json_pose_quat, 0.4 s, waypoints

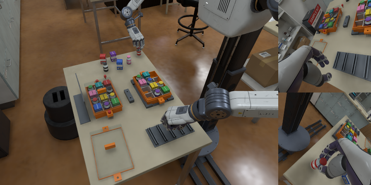R 308 -382 71, 0 2 -100, -21 98 2, 15, tips 16 30 124, 24 60 125, 6 60 126, -10 40 63, -21 39 57. L 472 275 153, 0 0 -100, -68 74 0, 23, tips 15 -28 124, 24 -66 126, 6 -66 125, -10 -41 66, -21 -39 59. Base. Camera 769 579 761, -30 -62 -72, -90 43 0
{"right": {"position": [0.308, -0.382, 0.071], "rotation": [0.001, 0.108, -0.994, -0.009], "gripper": 0.015, "thumb": [0.016, 0.030, 0.124], "index": [0.024, 0.060, 0.125], "middle": [0.006, 0.060, 0.126], "ring": [-0.010, 0.040, 0.063], "little": [-0.021, 0.039, 0.057]}, "left": {"position": [0.472, 0.275, 0.153], "rotation": [0.001, 0.364, -0.932, 0.000], "gripper": 0.023, "thumb": [0.015, -0.028, 0.124], "index": [0.024, -0.066, 0.126], "middle": [0.006, -0.066, 0.125], "ring": [-0.010, -0.041, 0.066], "little": [-0.021, -0.039, 0.059]}, "base": [0.000, 0.000, 0.000]}

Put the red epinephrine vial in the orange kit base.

{"right": {"position": [0.336, -0.297, 0.110], "rotation": [0.002, 0.077, -0.997, -0.015], "gripper": 0.000, "thumb": [0.016, 0.042, 0.121], "index": [0.023, 0.054, 0.124], "middle": [0.006, 0.053, 0.123], "ring": [-0.010, 0.040, 0.059], "little": [-0.021, 0.039, 0.054]}, "left": {"middle": [0.006, -0.065, 0.125], "ring": [-0.010, -0.041, 0.065]}}
